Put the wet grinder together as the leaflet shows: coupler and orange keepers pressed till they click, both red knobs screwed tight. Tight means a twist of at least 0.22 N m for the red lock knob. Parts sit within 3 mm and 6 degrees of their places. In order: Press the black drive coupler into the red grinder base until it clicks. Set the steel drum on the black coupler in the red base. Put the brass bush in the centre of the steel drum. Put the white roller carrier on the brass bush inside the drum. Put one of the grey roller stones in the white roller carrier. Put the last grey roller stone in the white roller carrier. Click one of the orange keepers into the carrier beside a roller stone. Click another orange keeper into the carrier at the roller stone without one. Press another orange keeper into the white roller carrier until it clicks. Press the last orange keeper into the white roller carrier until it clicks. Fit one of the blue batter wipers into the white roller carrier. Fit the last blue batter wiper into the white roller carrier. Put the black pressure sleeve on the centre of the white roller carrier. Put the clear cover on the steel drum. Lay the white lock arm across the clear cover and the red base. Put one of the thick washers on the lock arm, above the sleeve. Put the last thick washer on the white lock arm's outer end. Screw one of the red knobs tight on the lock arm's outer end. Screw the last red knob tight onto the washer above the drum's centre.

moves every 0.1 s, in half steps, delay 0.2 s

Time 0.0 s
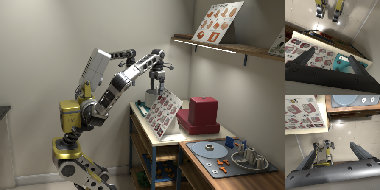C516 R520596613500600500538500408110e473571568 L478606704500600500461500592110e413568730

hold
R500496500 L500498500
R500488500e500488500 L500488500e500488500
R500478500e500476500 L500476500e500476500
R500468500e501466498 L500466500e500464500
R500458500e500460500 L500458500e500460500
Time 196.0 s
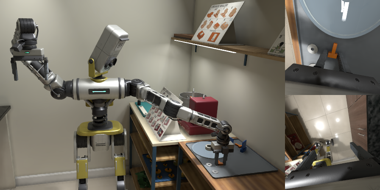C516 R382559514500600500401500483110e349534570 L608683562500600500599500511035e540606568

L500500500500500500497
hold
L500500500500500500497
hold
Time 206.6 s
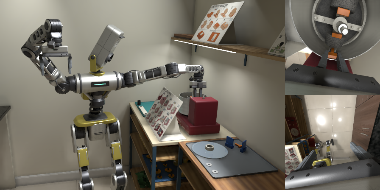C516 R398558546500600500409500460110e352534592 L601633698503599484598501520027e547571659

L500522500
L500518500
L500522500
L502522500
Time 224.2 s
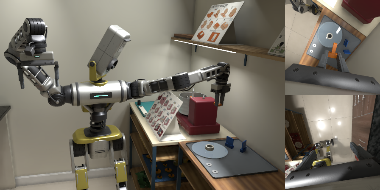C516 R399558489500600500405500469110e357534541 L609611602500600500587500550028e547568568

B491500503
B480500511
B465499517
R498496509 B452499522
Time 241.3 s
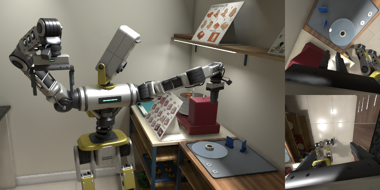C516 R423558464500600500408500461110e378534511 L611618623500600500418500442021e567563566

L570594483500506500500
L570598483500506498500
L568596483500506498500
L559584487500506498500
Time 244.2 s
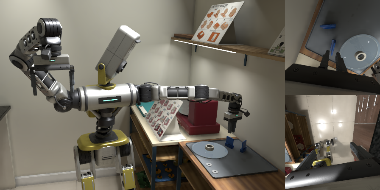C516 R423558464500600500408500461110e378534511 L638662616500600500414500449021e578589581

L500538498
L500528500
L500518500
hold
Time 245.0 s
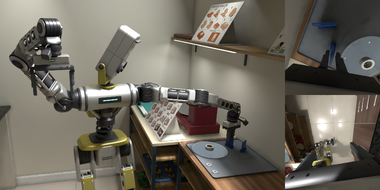C516 R423558464500600500408500461110e378534511 L638673616500600500414500449021e578594583

hold
hold
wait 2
L498480500
L492456501500496500500
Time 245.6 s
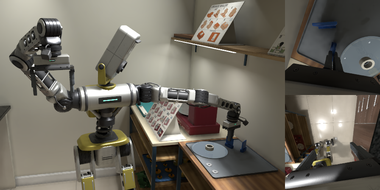C516 R423558464500600500408500461110e378534511 L638673616500600500414500449005e578594583

L476434502500480500500
L462418502500464500500
L448404502500450500500
L438396504500444502500
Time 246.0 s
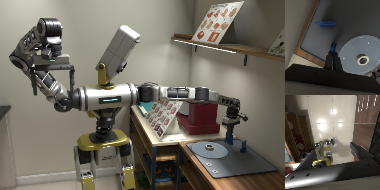C516 R423558464500600500408500461110e378534511 L634662616501600500419500441005e576585576

L432394505500440502500e471448448
L432394507500438502500e470456454
L430396505500438502500
L430396505500440502500
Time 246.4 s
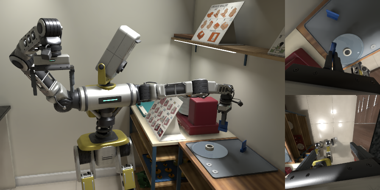C516 R423558464500600500408500461110e378534511 L621640617501600500450500413005e570573565

L430398505500444502500
L430402505500448502500
L438414504500454502500
L448428504500460502500
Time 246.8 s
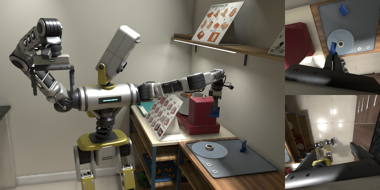C516 R423558464500600500408500461110e378534511 L607618618501600500491500400005e564564559

L462446504500470502500
L472462502500478502500
L482476501500486502500
L488484500500490500500
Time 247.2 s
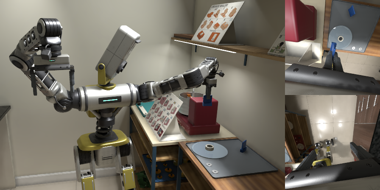C516 R423558464500600500408500461110e378534511 L596604619501600500517500401005e561561557

hold
hold
hold
B501500501
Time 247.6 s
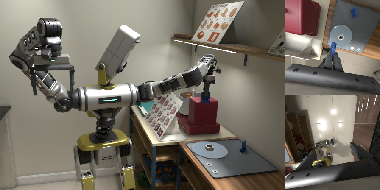C516 R423558464500600500408500461110e378534511 L594601619500600500523500403005e560560557

B508500507
B520500515
L502500498 B528500520
L503500495 B525500517
B511500508
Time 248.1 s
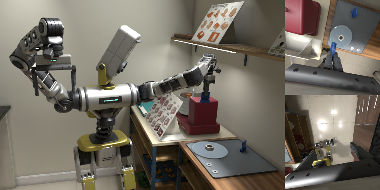C516 R428558459500600500409500458110e383534502 L595601619501600500526500403005e564560554

B495501499
B483501493
B474500489
B466500485
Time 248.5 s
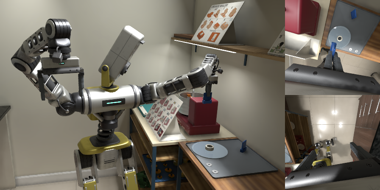C516 R432559455500600500410500457110e384534501 L596601618500600501528501404005e565560555

B457501482
B450501479
R499498504 L500500502 B444501477
B439501474
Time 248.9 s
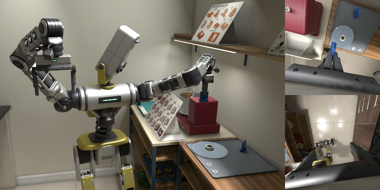C516 R420559470500600500408500461110e373534521 L591601626500600501523501403005e556560565

B435502472
B432502471
B430502471
B429502470
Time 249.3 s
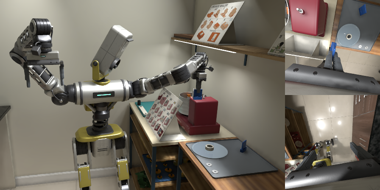C516 R401558498500600500405500468110e358534553 L584601639500600500515500401005e544560582

B431502470
B434502472
B437501474
B442501476
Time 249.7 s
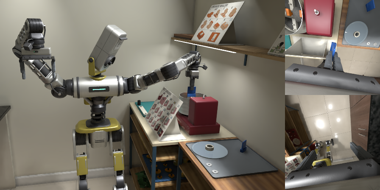C516 R383558530500600500403500477110e345534588 L578601655501600500507500400005e533560601

B448501478
B456501481
B464501484
L500500500 B472500488
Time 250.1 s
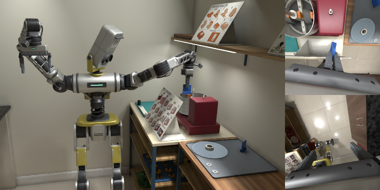C516 R370558557500600500401500484110e337534616 L573601668501600500500500400005e525560616

B481500492
B491500496
B498500506
R502502495 B501500523
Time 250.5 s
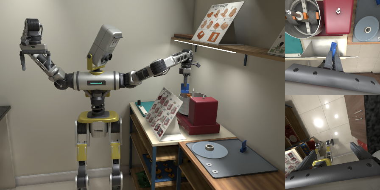C516 R365558570500600500401500487110e334534627 L572601674501600500496500400005e522560623

R504500498 B501500541
L502502504 B500500551
B499500551
B499500539
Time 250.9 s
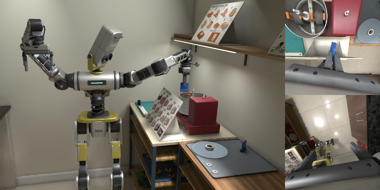C516 R375558565500600500402500479110e340534618 L572601686501600500505500400005e528560633

B499500520
L499498498
R496502499 L499498496
hold
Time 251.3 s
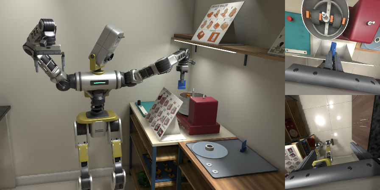C516 R386558561500600500405500470110e345534612 L570601701500600500514500401005e531560641

R500500500
hold
hold
hold
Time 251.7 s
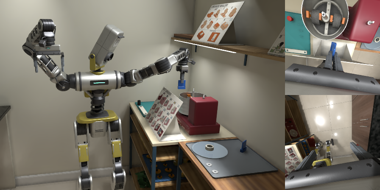C516 R385558561500600500405500470110e344534612 L570601700500600500514500401005e531560641

L521502494
L545506488500498500500
L571512486
L590518487500498500500
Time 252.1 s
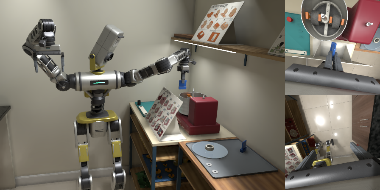C516 R385558561500600500405500470110e344534612 L575602699500600500514500401005e532561642

L607524499500496500500
L615530520500494498500
L604536552
L585538575499496498500
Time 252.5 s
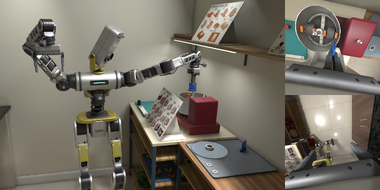C516 R385559561500600500405500470110e344534612 L596607699499600501517501401005e541565654

L563536583500496498500
L543530578500496498500
L526522561
L518516547500498498500
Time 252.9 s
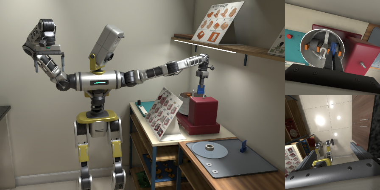C516 R385558561500600500405500470110e344534612 L610614715499600500520500402005e549570678

L512510530
L507506519
L503502510
hold
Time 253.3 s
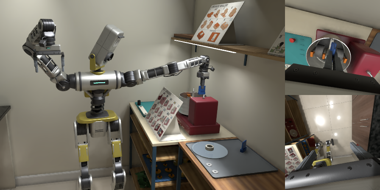C516 R385558561500600500405500470110e344534612 L613616722500600500520500402005e550573688

L500500500
hold
hold
hold
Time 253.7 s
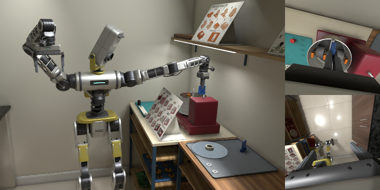C516 R385558561500600500405500470110e344534612 L613617722500600500520500402005e550573689

L500518500
L500540498
L500558500
L500564500
L500560500
